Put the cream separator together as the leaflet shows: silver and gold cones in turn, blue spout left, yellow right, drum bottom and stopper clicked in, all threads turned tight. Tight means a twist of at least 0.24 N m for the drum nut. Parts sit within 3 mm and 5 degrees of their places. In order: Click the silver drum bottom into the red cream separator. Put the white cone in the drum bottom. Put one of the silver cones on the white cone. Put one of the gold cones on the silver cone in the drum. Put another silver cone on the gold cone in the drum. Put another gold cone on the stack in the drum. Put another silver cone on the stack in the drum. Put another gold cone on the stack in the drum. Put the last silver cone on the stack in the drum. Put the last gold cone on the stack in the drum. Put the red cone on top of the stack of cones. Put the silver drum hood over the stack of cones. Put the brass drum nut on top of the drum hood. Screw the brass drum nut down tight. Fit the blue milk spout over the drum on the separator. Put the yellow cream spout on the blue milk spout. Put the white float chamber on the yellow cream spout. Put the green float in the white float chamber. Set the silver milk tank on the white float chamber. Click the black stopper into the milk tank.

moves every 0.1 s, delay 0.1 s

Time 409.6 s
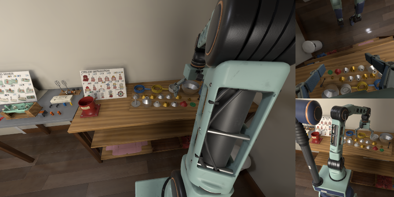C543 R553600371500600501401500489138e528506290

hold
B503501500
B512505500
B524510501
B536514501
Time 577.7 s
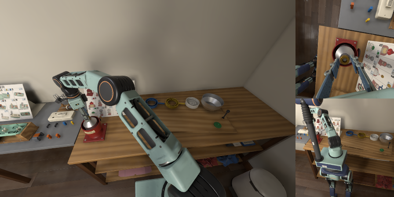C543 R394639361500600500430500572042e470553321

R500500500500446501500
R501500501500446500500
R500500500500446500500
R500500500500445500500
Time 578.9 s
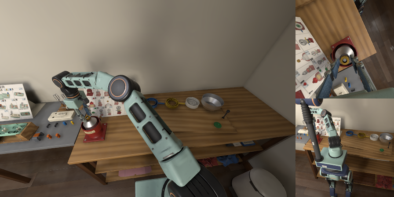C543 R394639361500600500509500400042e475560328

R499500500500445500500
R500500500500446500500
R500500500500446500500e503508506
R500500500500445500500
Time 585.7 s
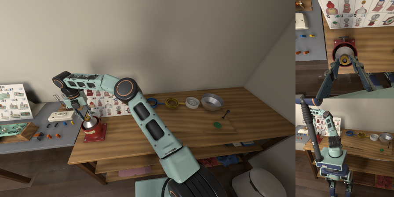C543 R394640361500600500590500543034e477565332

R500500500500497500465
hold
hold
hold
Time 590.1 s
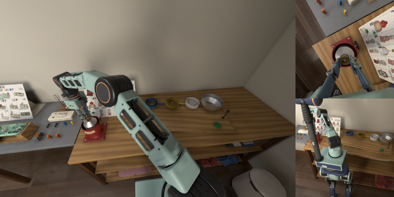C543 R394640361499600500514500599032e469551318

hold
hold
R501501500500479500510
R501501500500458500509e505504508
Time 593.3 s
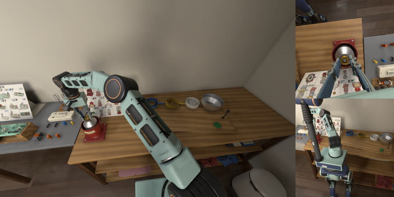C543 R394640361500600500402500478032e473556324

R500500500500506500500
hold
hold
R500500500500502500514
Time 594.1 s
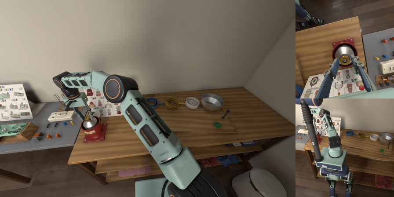C543 R394640361500600500401500484046e473555324

hold
R503488501
R508476501501501500500
R522468504502504500500
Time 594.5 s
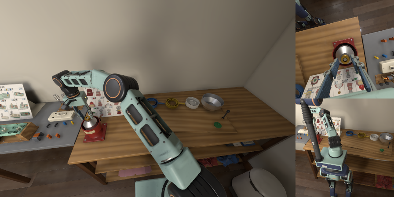C543 R395635361500600500401500484046e474552323

R537469507502508500540
R548475512502510500540e541464502
R552484515502510500540
R552491518502511499540
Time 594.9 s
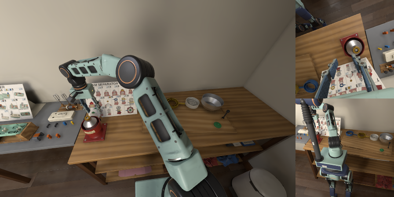C543 R414624366499600504400499498068e491536323

R552494520502511499540
R551496522502511499540
R551497525502511499540e529487498
R549497527502510499528e526491500
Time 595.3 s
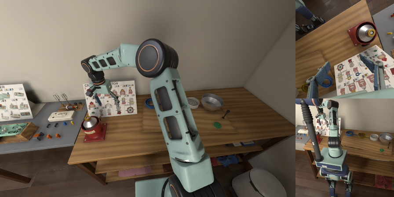C543 R436622376501600508401500514123e505528321

R548497530502510499500e523494500
R547498531502510499500e519496501
R546498533503510499500e517499502
R544497534503510499500e515502504
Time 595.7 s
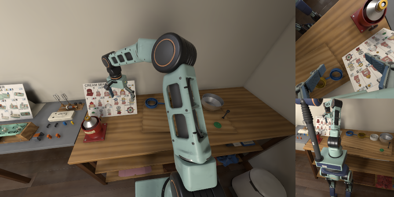C543 R457621389503599511404500529137e514526322

R544497536502510499500e513505507
R542497537502509498500e511507510
R541498539503509498500
R541500540503509499500
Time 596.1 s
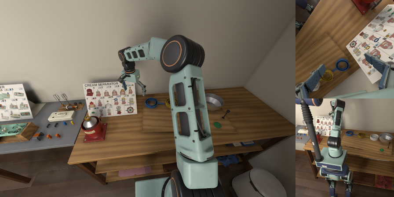C543 R475620405507599514409500543137e519529326

R539501541502509499500
R538506541502509498500
R535513540503508498500
R532522538503507499500
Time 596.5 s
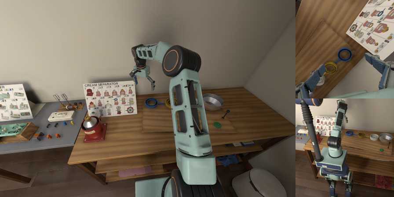C543 R492622423510598515416500554137e522539334

R529531535502507499500
R523541529502505499500
R516548522502503499500
R509552513502502499500e502530514
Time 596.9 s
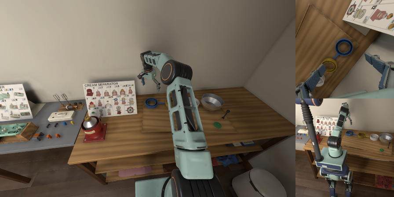C543 R503639436512598515421501561137e522554343

R503555507
R500557502
R499553500501500500500
R499543500
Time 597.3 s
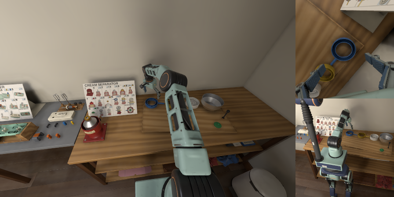C543 R504662438513598516421500562137e521566347

R500530500
R499515500
hold
hold
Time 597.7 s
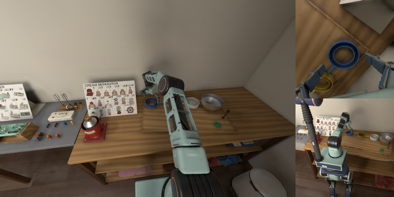C543 R503671438513598517421500562137e521570348

hold
R502507500
R502515500
R502521500
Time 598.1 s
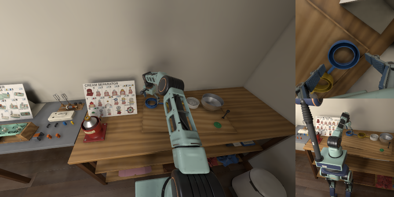C543 R504674438513598517421500562137e521572349

R501520500
R500516500
R500511500
R500506500
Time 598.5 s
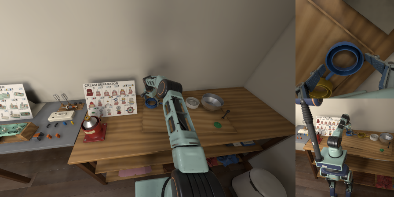C543 R504681438513598517421500562137e520577350

hold
hold
R500500500500500500460
R500500500500500500460
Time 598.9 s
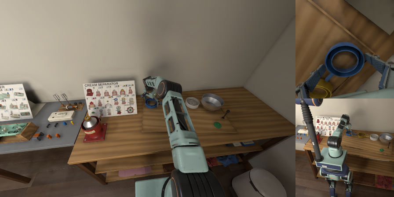C543 R504681438513598517421500562137e520577350

R500500500500500500460
R500500500500500500460
R500500500500500500490
R500500500500500500490
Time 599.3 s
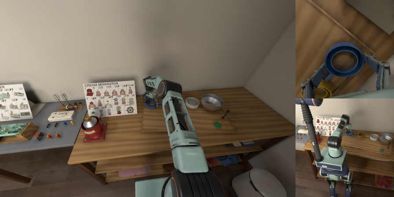C543 R504681438513598517421500562124e520577350

R500500500500500500490
hold
hold
hold
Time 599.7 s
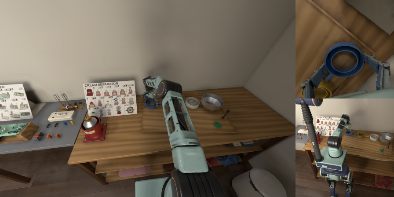C543 R504681438513598517421500562124e520577350

hold
R500488500
R500475500
R500459500e506476495
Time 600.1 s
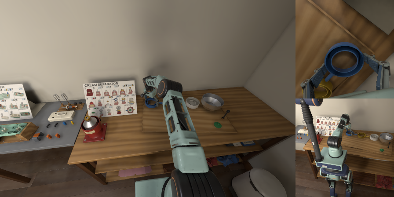C543 R504676438513598517421500561124e520573349

R500450500
R500445500
R499446499
R497447495500497500500
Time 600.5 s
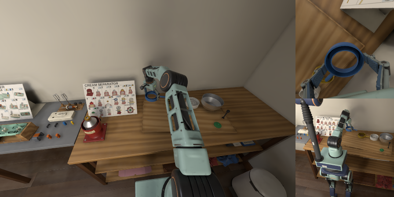C543 R504654438513598517421500561124e522561346

R493448490499493500500
R486451483499488500500
R480457476500483500500e509462480
R475465469500477500500
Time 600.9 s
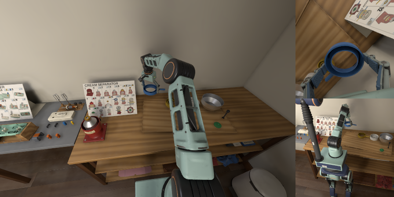C543 R498633430510598519411500546124e525544338

R471473465499473500500
R466483462499470500500
R464490461499468500500
R463495462499468500500
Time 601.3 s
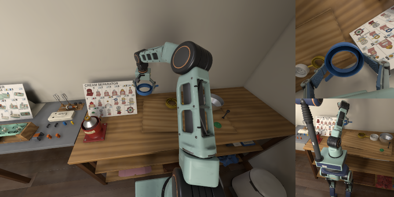C543 R484624414501598522400500504124e528530327

R462499462499467500500
R462501464499467500500e507494494
R462501466499467501500
R463502468499467501500
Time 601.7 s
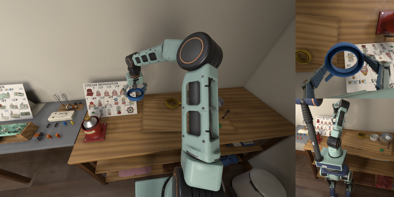C543 R468624398491598520411501455124e530527323

R462502469499467500500
R461502470499467500500
R461502472499467500500
R462501474500468501500
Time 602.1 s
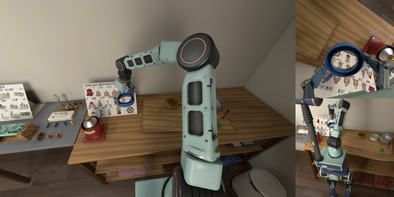C543 R451625385483598512444501417124e529529326

R462501476500468501500e493516515
R462501477500467500500e489520518
R461502478499467500500
R461502480500468500500
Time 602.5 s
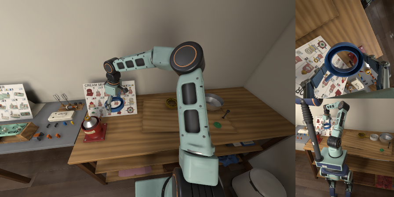C543 R434626375480598502491500400124e524537332

R460502482500467501500
R460502484500467501500
R461502485500467501500
R461503486501467500500
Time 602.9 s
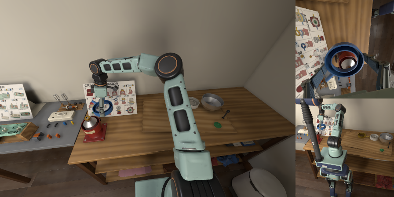C543 R417627367481598491540499408124e511547338

R460505488501467500500
R459508490501468501500
R461511492500469501500
R471515494501476500500
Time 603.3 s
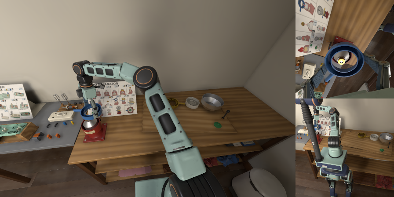C543 R400630363487598483579499439124e489560337

R482517497501486500500
R492509500501494501500
R498502501
hold
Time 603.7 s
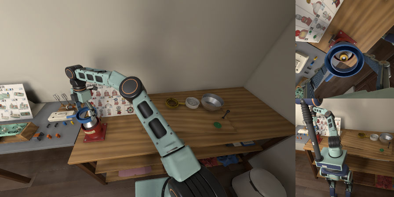C543 R395635362490598482586500450124e481566335

hold
R497508497e499507502
R495518495
R496527496
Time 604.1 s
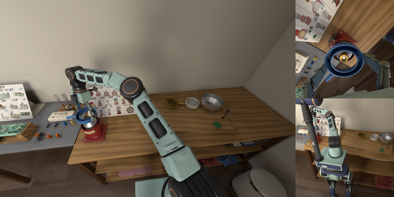C543 R394638361490598482586500449124e481568336

R498530499
R499528500
R500523500
R501516500
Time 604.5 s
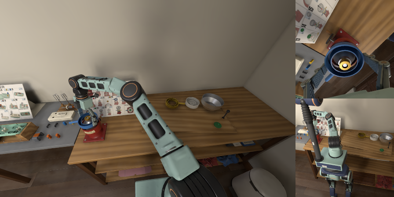C543 R394650360490598482586500449124e481573337

R500509501
R500504500
hold
hold
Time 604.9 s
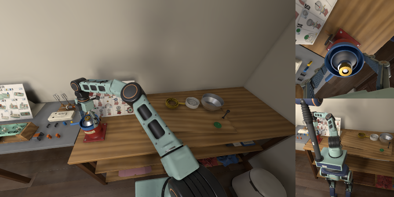C543 R394653360489598482586500449124e481574337

hold
R500500500500499500514
hold
hold
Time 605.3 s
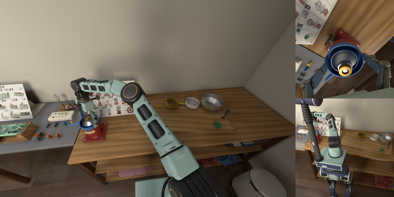C543 R394653360490598482587500450133e481574337

hold
hold
hold
R502488501500502500500
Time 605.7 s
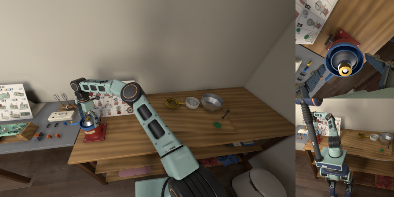C543 R394653360490598482587500450138e481574337

R507476503500504500500
R520470509500511500500
R533472516500519500500e541474512
R543480521499525500500
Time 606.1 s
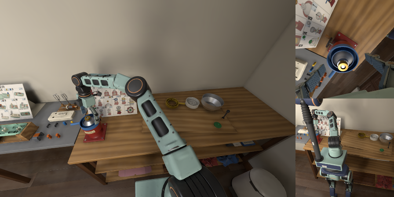C543 R401642364487598485577501436138e491565340

R548489523499528500500
R549498523499529500500
R548503523499528500500
R549506524499528500500e543485500
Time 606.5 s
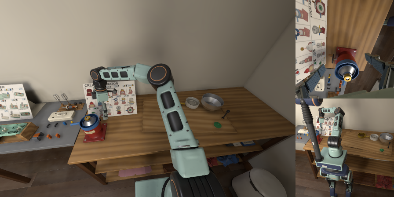C543 R422640374481598491543501410138e513554342

R549508523499528499500e539487497
R548510523500528499500e534487495
R547511523500528500500
R549512523500528500500
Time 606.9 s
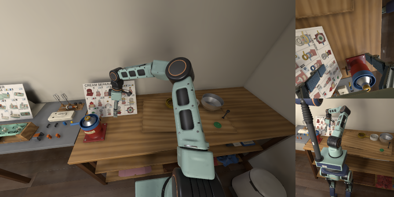C543 R443644385479598500501500400138e529548340

R548512523499528500500
R548512523499528499500
R549512523500528499500e518492492
R549511523500529499500e517494493
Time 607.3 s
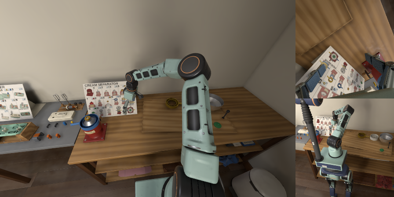C543 R465649395481598508460500409138e539544336

R548511523500528500500
R548512524500528500500
R548511523500528499500
R548511523500528499500
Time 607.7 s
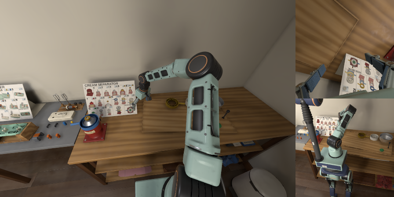C543 R485654405486598515425499434138e543542335

R548511523500528499500
R549512523501528499500e506505501
R548512523501528499500
R548512522500528500500
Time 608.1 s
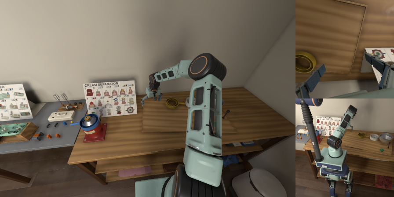C543 R507659415494598520404500471138e546544335

R548511523500528500500
R548513522500528499500
R548513522500528499500
R548514523501528499500
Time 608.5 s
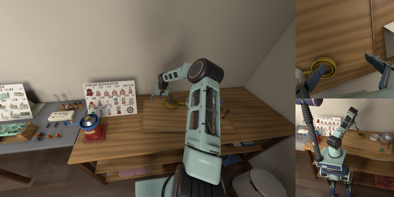C543 R528664425502598520401499514138e547551339

R548514523501528499500
R546516522500527499500e502530512
R544517521500525499500e503535513
R533517515501519499500e501530511
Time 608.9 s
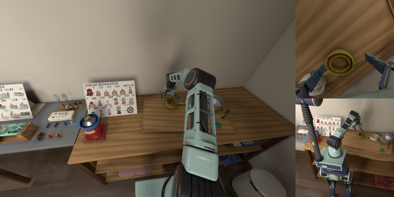C543 R548671435510598517415500552138e548564344

R521515510501512499500
R509509505501506499500
hold
hold
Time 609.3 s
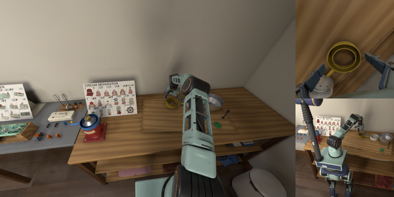C543 R553676437513598516422500562138e547571346

hold
R501507500
R502514500
R501515500
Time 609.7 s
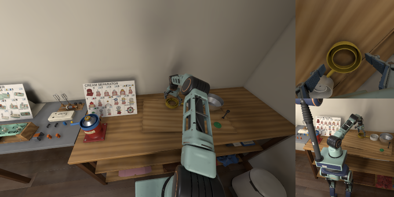C543 R554678437513598516422500562138e547572346

R500511501
hold
R500502500
R500500500500500500460
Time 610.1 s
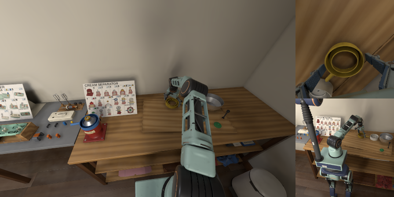C543 R554681438513598516421500562138e547575347

R500500500500500500460
R500500500500500500460
R500500500500500500460
R500500500500500500490
